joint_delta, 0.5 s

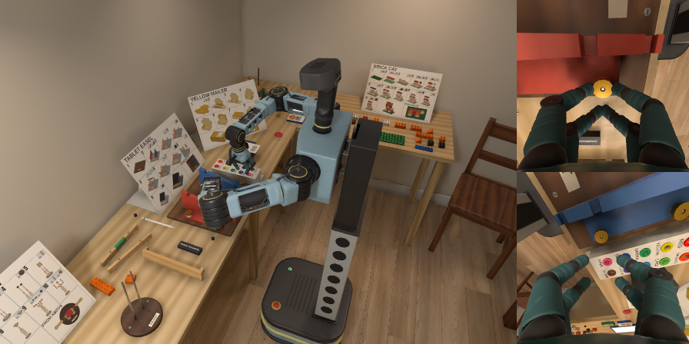R joints 83 30 -97 104 82 -96 93, 407 -119 122, -8 -24 -97, 95 -30 0, 36, tips 19 -26 131, 19 26 131, -19 26 131, -19 -26 131. L joints 90 49 -118 112 79 -64 64, 410 193 45, 0 0 -100, -100 3 0, 19, tips 20 17 130, 19 -18 131, -19 -5 130, -19 4 130. Torso joints 712. Base. Camera -121 1133 1212, 27 -73 -64, -94 -35 1

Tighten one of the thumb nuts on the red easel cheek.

R500500500500500500500501t500499500i500500501m500500500r500500500 L508485496481515503254485t499471483i500542470m500536468r500464468 B500500500
